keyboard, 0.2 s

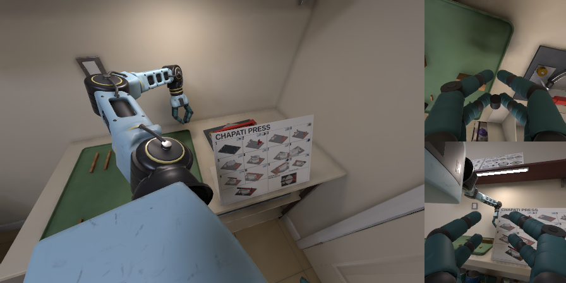R 191 440 -31, -45 -50 74, 87 -6 50, 36, tips 19 -26 131, 19 26 131, -19 26 131, -19 -27 131. L -146 447 588, 12 97 -20, 85 0 52, 4, tips 18 10 131, 19 -10 131, -19 -11 129, -19 12 129. Base. Head 63 46. Camera 1411, 0 72 70, 100 0 0

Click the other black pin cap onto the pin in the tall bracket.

L> x1 B 51 1 -2.3
